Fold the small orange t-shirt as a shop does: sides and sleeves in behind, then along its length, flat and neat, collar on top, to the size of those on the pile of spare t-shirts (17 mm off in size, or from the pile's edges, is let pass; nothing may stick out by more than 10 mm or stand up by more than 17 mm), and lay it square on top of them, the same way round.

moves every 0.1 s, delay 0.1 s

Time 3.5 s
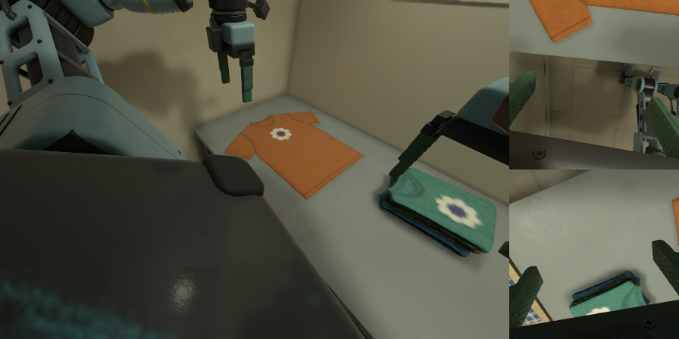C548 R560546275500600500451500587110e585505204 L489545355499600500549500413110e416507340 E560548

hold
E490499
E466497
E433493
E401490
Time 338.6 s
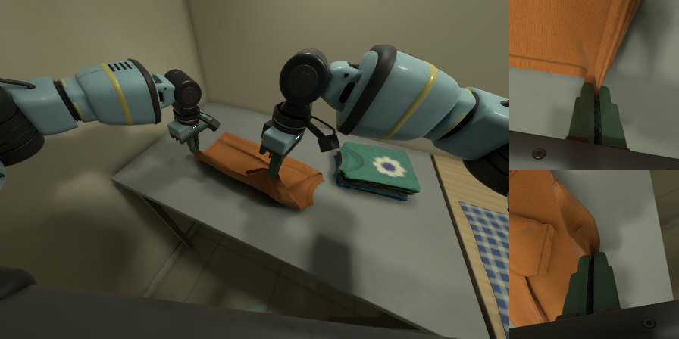C549 R513579316484598490446483418003e590535287 L448601358486599505445496417003e406532298 E506549

R512501518499500501500 L503500506499500502500
R512503518 L504501505499500502500
R512505518 L503501506498500501500
R512506518500500500500 L503502506
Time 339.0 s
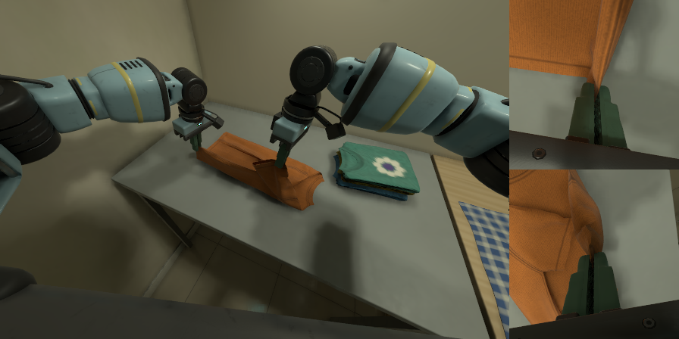C549 R518579323483598489446481418003e590536287 L449601360483599503445493417003e411533299 E506549

R512507518 L503502506499500501500
R512508518 L504501505499500501500
R511509517 L503501505498500501500
R510510516 L502503505
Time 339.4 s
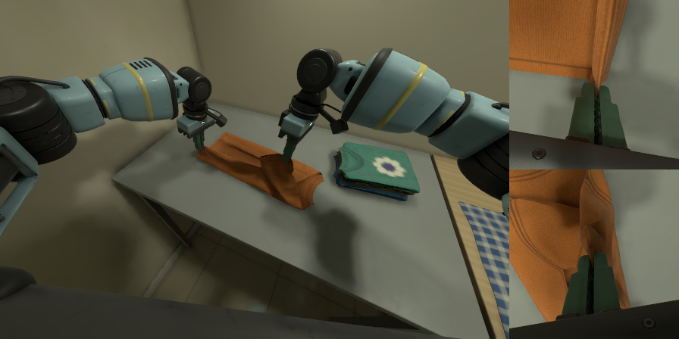C549 R524583331483598488446481418003e590538287 L451602363482598500445490417003e416534301 E506549

R510512515 L502504504499500501500
R510513515 L502504504499500501500
R509515515501500499500 L503504504499500501500
R509516514 L502505504499500501500
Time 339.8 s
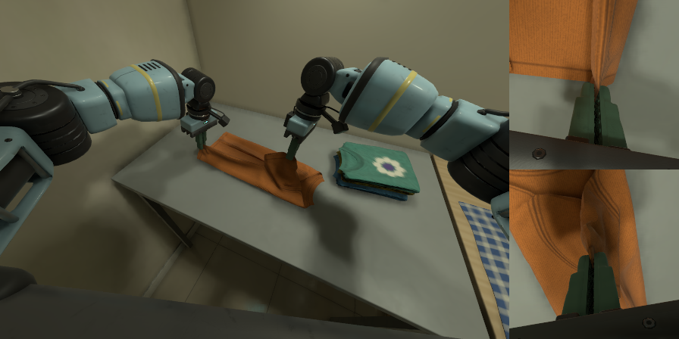C549 R528588338483598488446481418003e589540288 L452603365481598498446488417003e420536302 E506549

R508516512e497504501 L502505503499500501500
R508517511501501499500e497504501 L502506503499500501500
R507516511e496506501 L502506503499500501500
R506516510501500500500e496508501 L502505503
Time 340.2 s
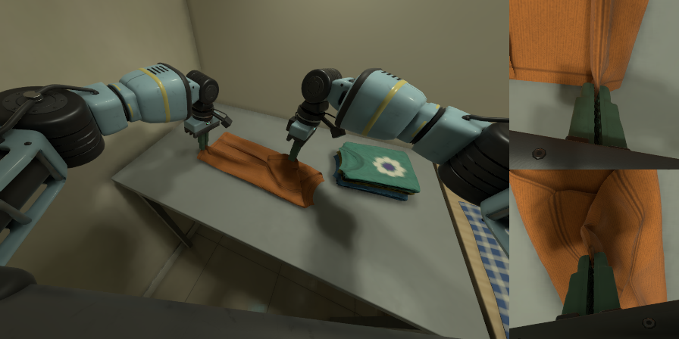C549 R531594343484598489446482418003e587542288 L453605366480598497446486417003e425538303 E506549

R505516508e497507501 L502506503
R504514506501500500500 L502505503499500500500
R504512505501500499500 L501504502
R503510504 L501503502
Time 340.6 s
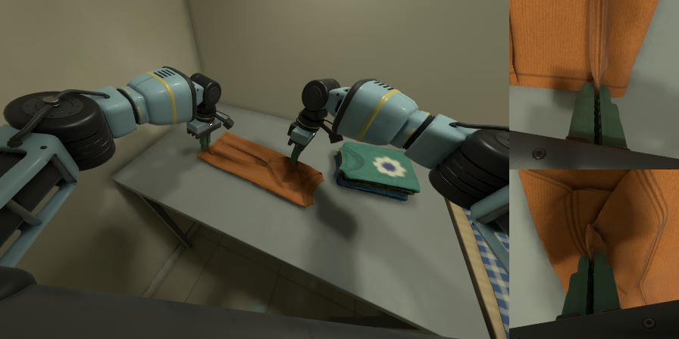C549 R534602347484598491446483418003e586545288 L453608368479598495446484417003e428540303 E506549

R502508503 L501503501
R502506503 L501502501500500501500
L500501500
R500501500
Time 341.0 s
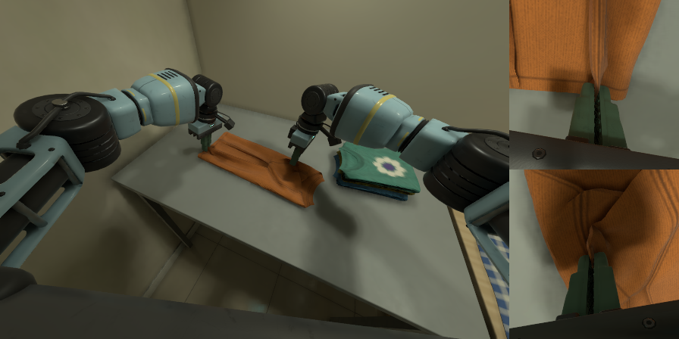C549 R534605348485598491446484418003e585547289 L454609368479598495446484418003e430541304 E506549

hold
hold
hold
R500501500 L501500502
R500503500 L502501504
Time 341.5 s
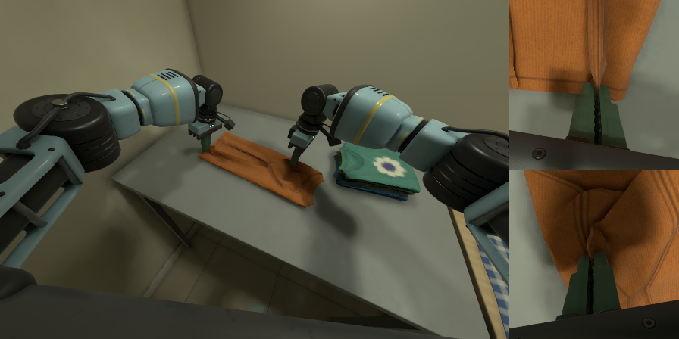C549 R534605348485598491446484418003e585547289 L454609368478598495446484417003e430541304 E506549

R500504500 L502502504
R500504500 L502502504
R500503500 L502501504
R500503500 L502501504
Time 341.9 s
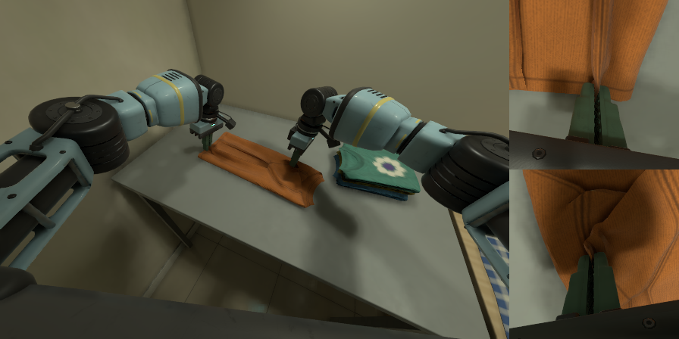C549 R534606348485598491446484418003e585548289 L455609370479598495446484417003e433542304 E506549

R500502500
hold
hold
R500500500500500500511 L500500500500500500511
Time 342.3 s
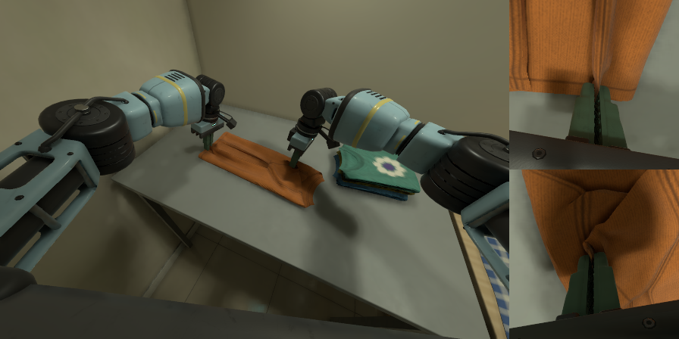C549 R534607348485598491446484418003e584549289 L455610371479598495446484417003e436543304 E506549

hold
hold
hold
R500500500500500500510 L500500500500500500510
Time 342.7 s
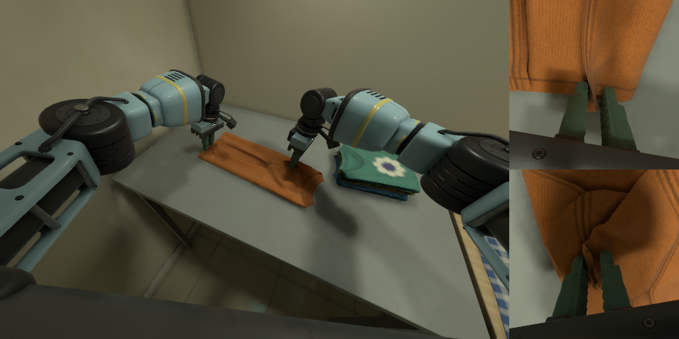C549 R534607348485598491446484418014e584549289 L455610371479598495446484417014e436543304 E506549

hold
hold
hold
R502498503502500499500 L502498503502500498500
R504497506505500497503 L504496507504500497503
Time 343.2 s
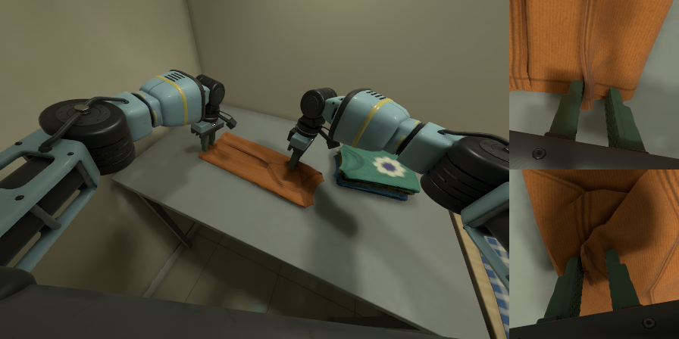C549 R534607348485598491446484418024e584549289 L455610371479598495446484417024e436543304 E506549

R506494509507500496500 L506493510507500496500
R507492510508500495500 L507491511508500495500
R506490509507500495500 L506489509507500495500
R503488505505500496500 L505488507506500496500
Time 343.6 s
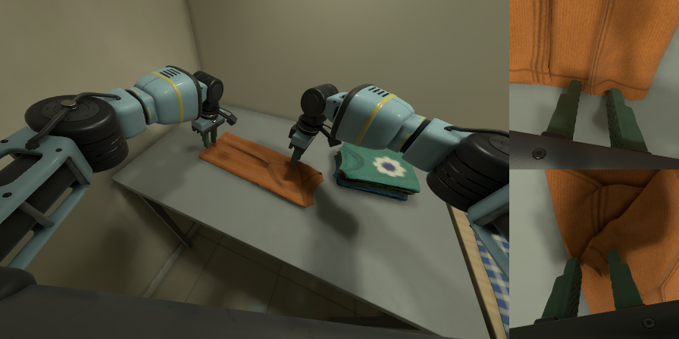C549 R537605352490600500445495417027e586546288 L457607374484599504445495417027e433541304 E506549

R502487502504500497500 L504486506504500497500e495489499
R501486500503500498503 L504486504503500498503
R501484498502500499500 L503484503
R500483497502500499500 L502484501501500499500
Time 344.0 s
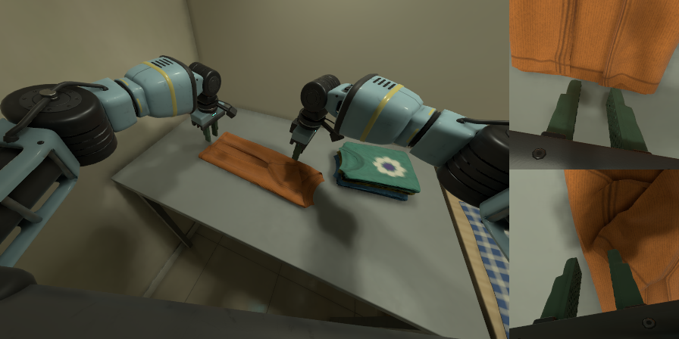C549 R538599353495600507445503417030e587543288 L460601377489599511445503416027e430537304 E506549

R500485498 L502485501501500499500
R499489498e501490499 L500489500
R499494499e500493500 L500495500
hold
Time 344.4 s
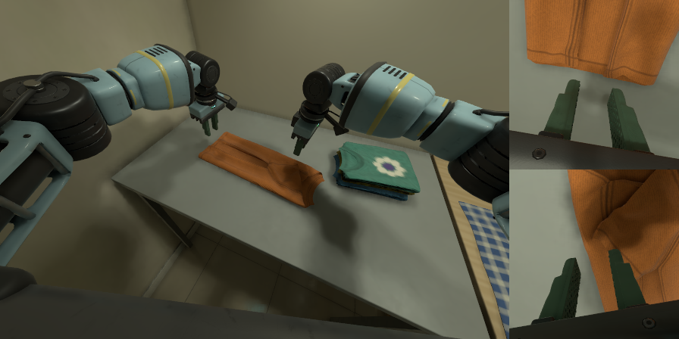C549 R538593352496600509445505417030e589539288 L460595378490599512445505416030e429534303 E506549

hold
hold
hold
hold
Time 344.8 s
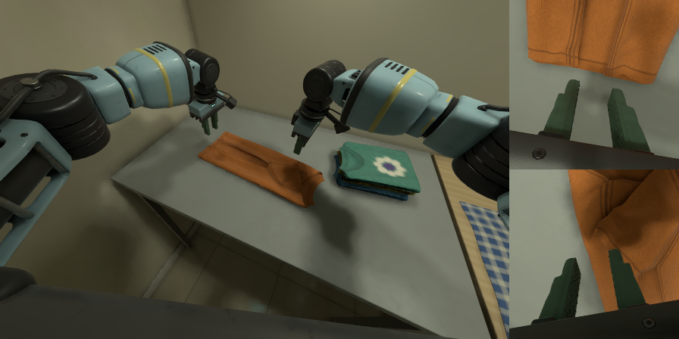C549 R538592352496600509445505417030e589538288 L460594378490599512445505416030e429533303 E506549

R501500499 L501500500
R503500497 L503500499500501500500 B501500502
R506500495500501500500 L506500497 B503500505
R508500493500502500500 L509500497500502500500 B505500508
R510501491500502500500 L512500497500502500500 B507500510
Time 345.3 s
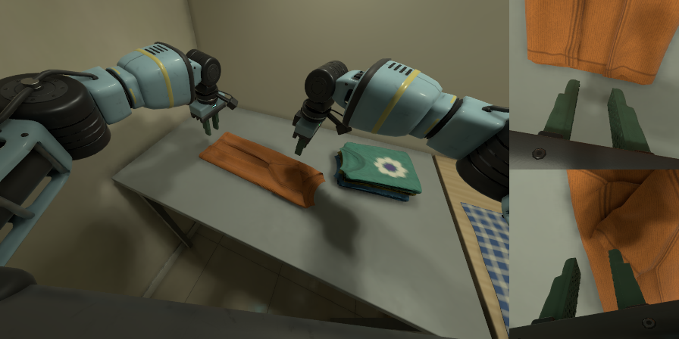C549 R539592351496600509445505417030e590538287 L462594377490599512444505417030e430533303 E506549

R512501489500502500500 L515500495500502500500 B508500511
R514500487500503500500 L517500493500503500500 B510501513
R516500484500503500500 L519500492500503500500 B511501516
R517500482499503500500 L521500492500504500500 B512500518
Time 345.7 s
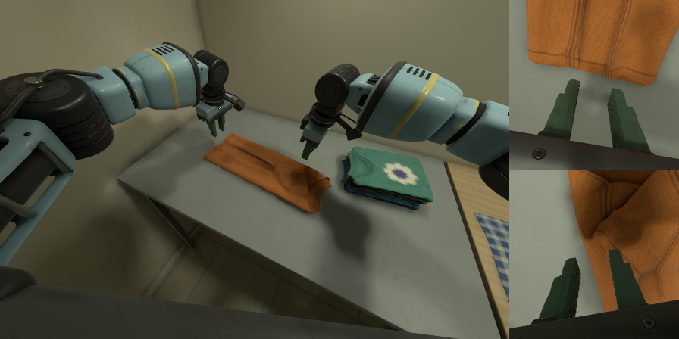C549 R543592346496600509442505419030e597538285 L467594375490599513442505419030e430533304 E506549

R519500481499504500500 L523500491500504500500e508495499 B513500519
R520500479500504500500 L525500489500504500500 B514501520
R520501477500505500500 L525500488500504500500 B515501522
R520501476499505500500 L525502487500504500500 B515500523
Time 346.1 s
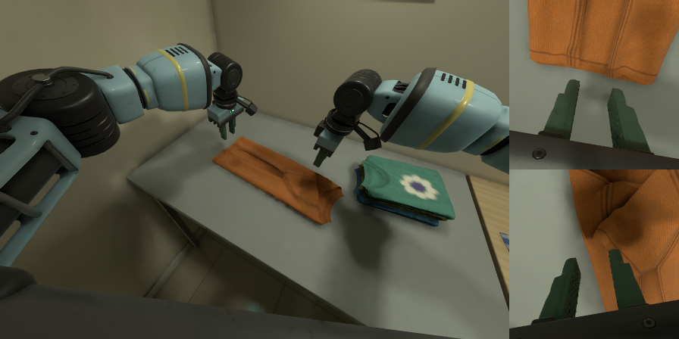C549 R551592339497600509438505422030e608538280 L476595371491599514437505422030e434532304 E506549

R521500475499504500500 L525500487500505500500 B516500523
R521500474500504500500 L527500485500505500500 B516501523
R520500474500505500500e522497479 L526500486500505500500 B516501523
R518500474499505500500e520496479 L525500486499505500500 B516501523
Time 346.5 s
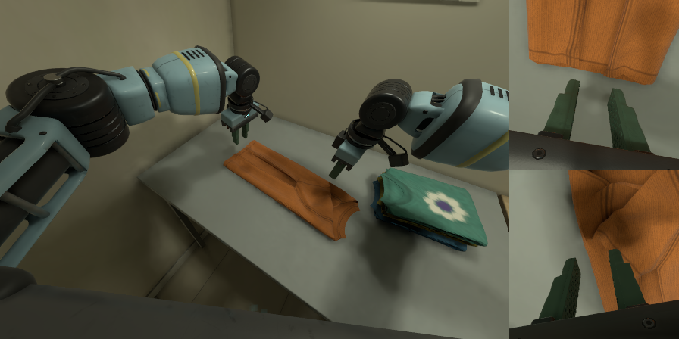C549 R561593326498600510432505427030e619539270 L489595365492599514431505427030e438532304 E506549

R518499474499505500500 L525500485499504500500 B516501523
R518501475500504500500 L524501485500504500500 B515500522
R517500476500504500500 L522501485500504500500 B514500521
R515499476500504500500 L521499485500504500500e510497499 B513500519
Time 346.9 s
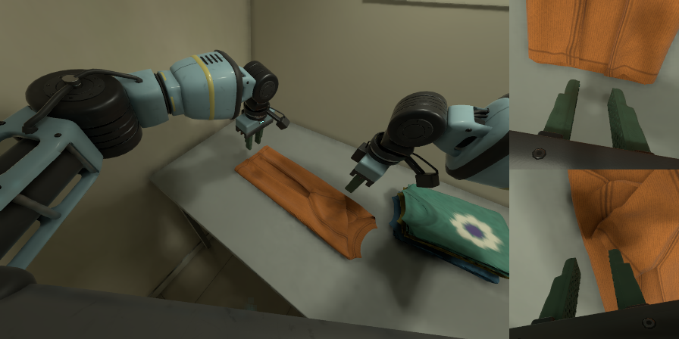C549 R569594315498600510427505432030e628539260 L500596359493599514427505432030e444532303 E506549

R513500478499503500500e514499480 L519500486500504500500e509496498 B512501518
R512500480499503500500 L516500488500503500500e509498499 B512501517
R510499483500503500500 L515499489500503499500e507497499 B511500515
R509501485500503500500 L513501490500503500500 B509500513
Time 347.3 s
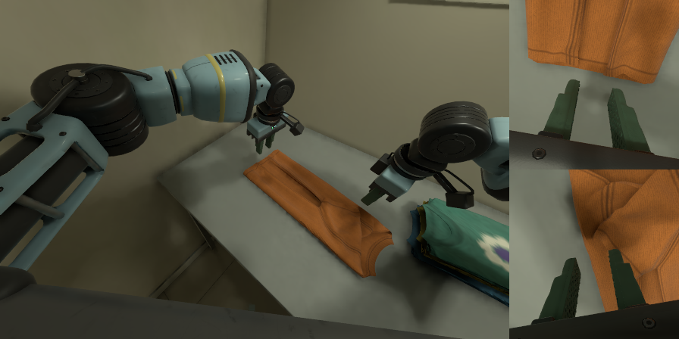C549 R575593305499600509423505436030e635538251 L508595353494599515423505436030e448531303 E506549

R508500487500502500500 L511500492500502500500 B507500510
R505499489500501500500 L509498493 B505500508
R503500492500501500500 L506500495500501500500 B504500506
R502500496 L503500497 B502500504
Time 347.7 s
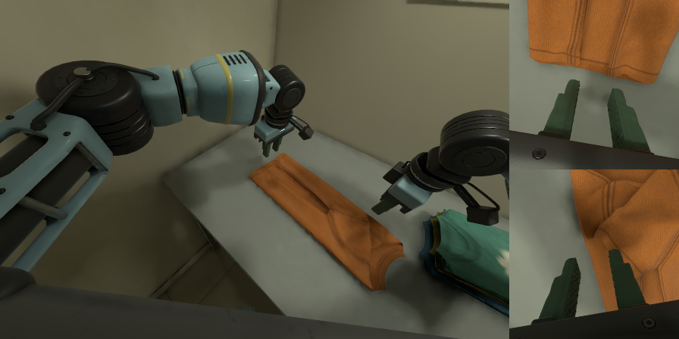C549 R578592300499600510421505438030e638538245 L513594349495599515421505439030e450530302 E506549

L501500499
hold
hold
hold
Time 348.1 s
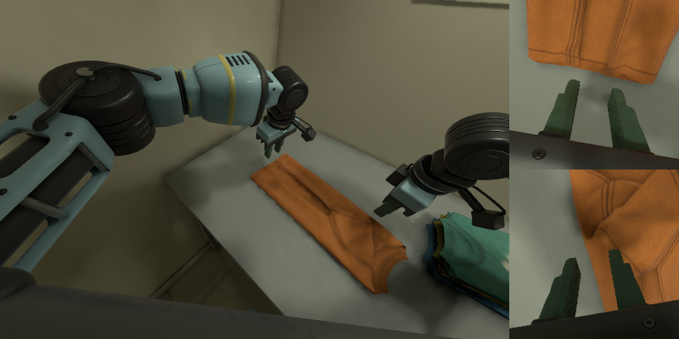C549 R579592298499600510421505439030e638539244 L514594348495599515421505439030e451530302 E506549

R497500503500498500500 L500500500500498499500
R494500506500495500500 L499500499500495499500
R491501510500492500500 L497501499499493498500
R489502513499490500500 L497501499499490498500
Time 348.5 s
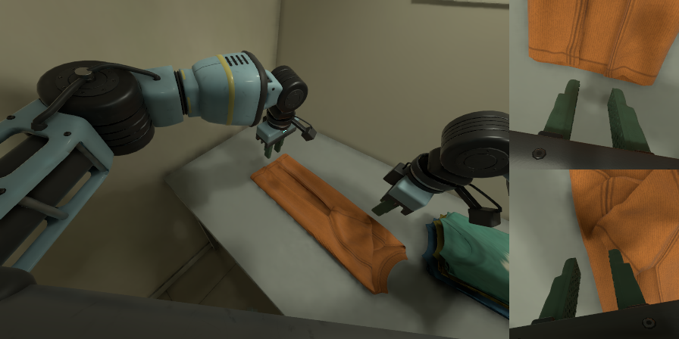C549 R578592299499600510422505437030e637539245 L514594348495599515422506437030e450530302 E506549

R485502517499488499500 L497501498499487497500
R482501519500486499503 L497501498499486496503
R481501521500484499500 L495502498499485496500
R481502521499484500500 L495501497499484496500
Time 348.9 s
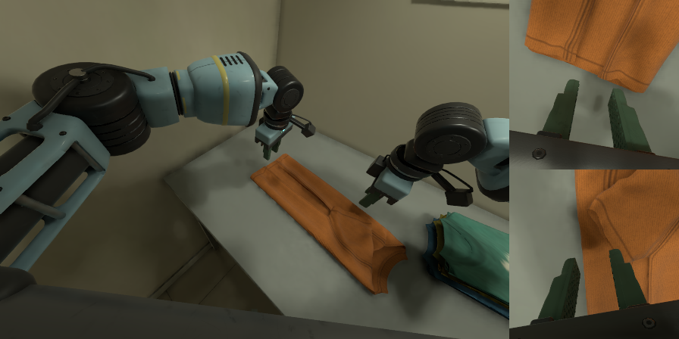C549 R572593306498600508434505425031e632539254 L513595347497599513434508425031e448530303 E506549

R481502521499484500500 L496501497499484496500
R481501522500483499500 L496501498499484496500e493498501
R481501522500484499500e480497522 L496502498499484496500e492497500
R481501521500484500500 L496501497498484496500
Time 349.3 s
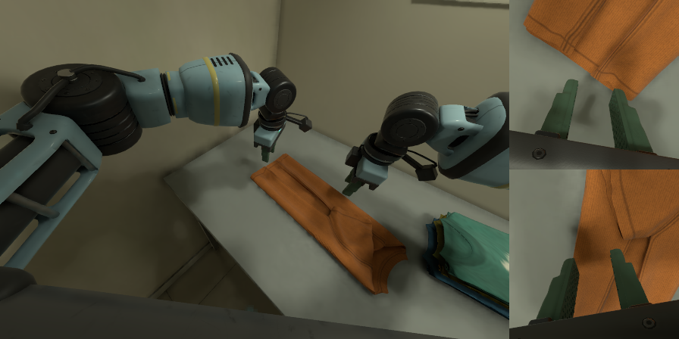C549 R563593316497600506457504410033e625539264 L511595346500599511457510410033e444530303 E506549

R481501522500484500500 L496501498498484496500
R481503521500484499500 L496502497499484496500
R480502521500484499500 L496501497499484496500
R481501521500484499503 L495501498499485496503
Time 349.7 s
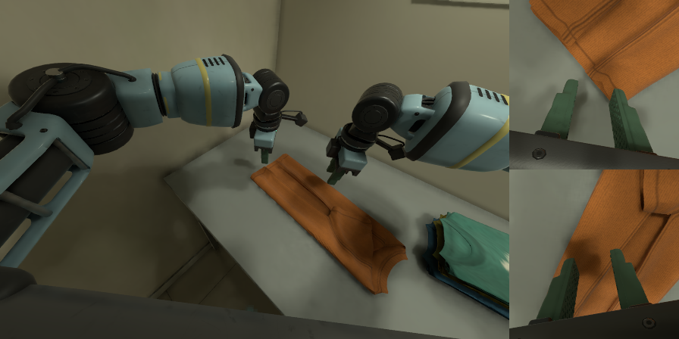C549 R555594326496600505481504402033e615539273 L509596345504599510481510402033e440531303 E506549

R481501522499484500500 L496501498499485496500
R481502522499484500500 L496501498499484496500e492497500
R481502521500484499500 L496501497498484496500
R481501521500484499500 L496501497499484496500
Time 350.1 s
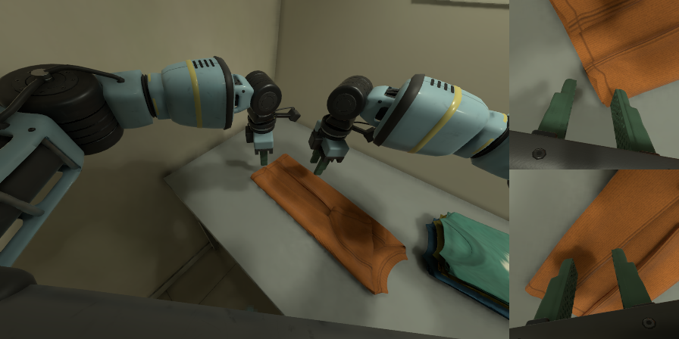C549 R546595335496600502505502400036e604540281 L507596344507599510505509401036e436530303 E506549

R481501522500484500500 L495501497499484496500
R481502522500484500500 L496501498499484496500
R481502521500484499500e467498512 L496501498499484496500
R480501521500483499500e464497511 L496501497499484496500
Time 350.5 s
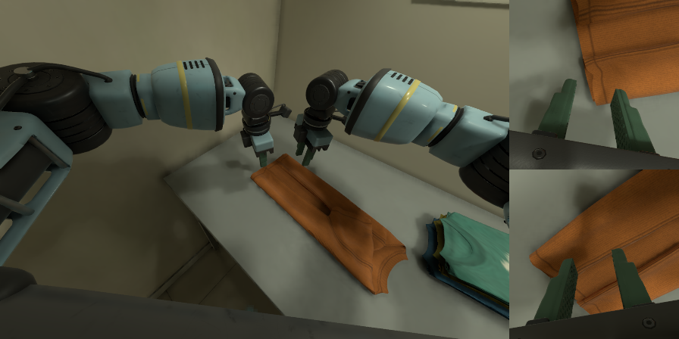C549 R538596344496600500529501404036e591541287 L505597343511599510530507405036e431530303 E506549

R481501521500484499500 L495501498499485496500
R482502521500485500500 L496501498498485497500
R484502518500487500500 L497502498498487497500
R487501515500489499500 L497501498499489497500
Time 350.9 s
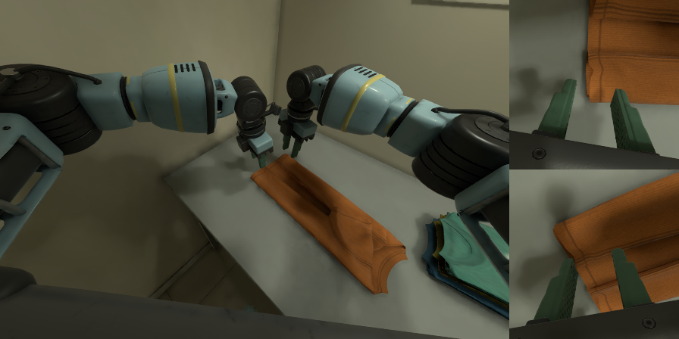C549 R530596354497600498552500414036e574541291 L504598342514598511552503415036e428531303 E506549

R490501511501492499500 L497501499500492498500
R493500507501494500500 L499500499500495499500
R498500504 L500500499500497499500
R500500502500499500500 Le501495500
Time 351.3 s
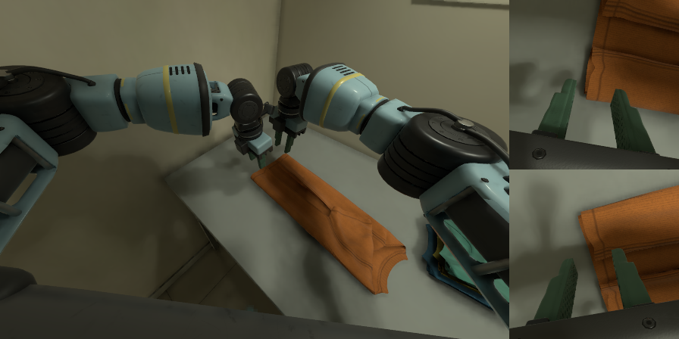C549 R525597359498600498563500422036e563541292 L503598341515598513563500422036e426531303 E506549

hold
hold
hold
hold
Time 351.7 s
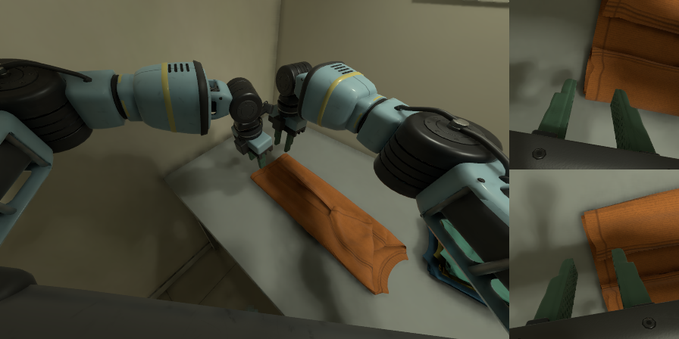C549 R525596359498600498564500423036e561541292 L503597341516598513564500423036e425529302 E506549

R501504500 L500504500499500500500
R501507500499500499500 L501508500
R502511500499500498500 L502511500498500500500
R503513501499500498500 L502513500498500500500
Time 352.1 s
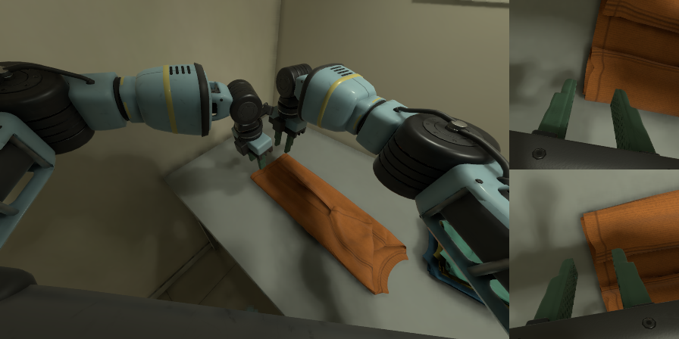C549 R525598359498600497563499423036e561542292 L503599341516598512564499423036e426530302 E506549

R503514501499500498500 L501514499498500499500
R502514500499500498500 L501514499498500499500
R501514500499500499500 L500513501498500499500
R500514500499500499500 L501514500
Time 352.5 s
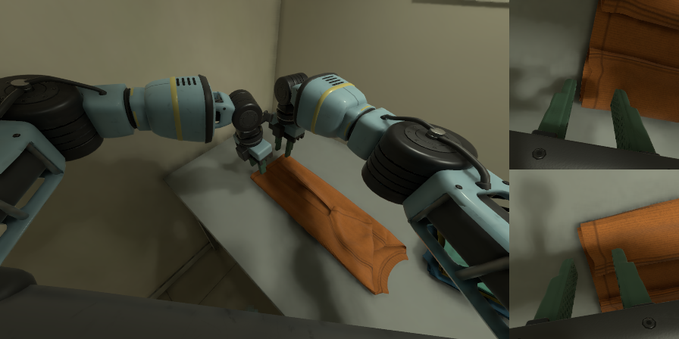C549 R526604359501600496563496423036e557545291 L503605341516598509564496423036e427534303 E506549

R500514500499500499500 L500514500499500499500
R500514500499500499500 L500513500499500499500
R500511501499500499500 L499511501499500499500
R500509500 L500508500
